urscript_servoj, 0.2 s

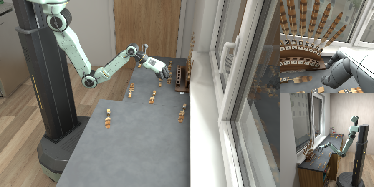R joints -34 13 120 -12 -81 42, 586 322 847, 22 40 -89, 98 -10 20, 16, tips 20 31 148, 20 81 150, 8 52 89, -13 48 79. Torso joints 484. Base. Camera 1212 -869 1643, -46 68 -57, 83 56 1
servoj([-0.5896, 0.2308, 2.1011, -0.2114, -1.4164, 0.7273])
rq_move(219)
set_thumb([0.020, 0.031, 0.148])
set_index([0.020, 0.081, 0.150])
set_middle([0.008, 0.052, 0.089])
set_ring([-0.013, 0.048, 0.079])
set_torso([0.484])
set_base([0.000, 0.000, 0.0000])

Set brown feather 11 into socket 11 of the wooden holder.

servoj([-0.4329, 0.2711, 2.0997, 0.0115, -1.5796, 0.4212])
rq_move(220)
set_thumb([0.020, 0.032, 0.148])
set_index([0.021, 0.080, 0.150])
set_ring([-0.013, 0.049, 0.079])
set_base([0.000, 0.000, -0.0003])
